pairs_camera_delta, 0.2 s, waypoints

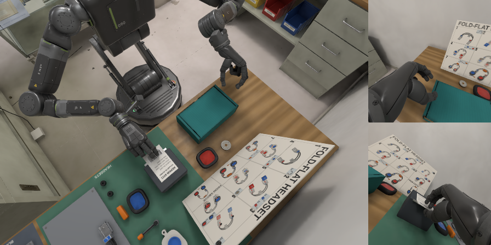R -115 111 704, 47 75 47, 45 25 -86, 10, tips 15 34 125, 24 62 126, 7 56 126, -10 40 66, -22 39 59. L 179 -148 734, -8 87 49, -99 -13 7, 38, tips 15 -21 125, 23 -73 126, 6 -73 126, -10 -40 66, -21 -39 60. Base. Camera 1581, -2 -35 -94

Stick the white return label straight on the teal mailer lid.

R: position x=+0 y=-1 z=+0 rotation rx=-0.1 ry=+0.1 rz=+0.0 grip=-10 thumb thumb_x=+0 thumb_y=+5 thumb_z=+0 index index_x=+0 index_y=-7 index_z=+0 middle middle_x=+0 middle_y=-6 middle_z=+0 ring ring_x=+0 ring_y=+0 ring_z=-1 little little_x=+0 little_y=+0 little_z=+0 | L: position x=+0 y=+0 z=+0 grip=-1 thumb thumb_x=+0 thumb_y=+0 thumb_z=+0 middle middle_x=+0 middle_y=+0 middle_z=+0 ring ring_x=+0 ring_y=+0 ring_z=-1 little little_x=+0 little_y=+0 little_z=+0 | base forward=+0 left=+0 turn_left=+0.0
